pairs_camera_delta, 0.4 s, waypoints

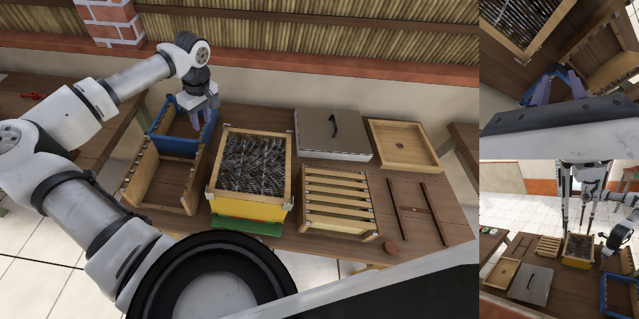R -117 -116 660, -4 59 81, -65 60 -47, 36. Base. Head -15 54. Camera 709, 0 -58 -81

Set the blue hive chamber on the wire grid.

position x=-129 y=-19 z=+81 rotation rx=+1.5 ry=-14.9 rz=-24.5
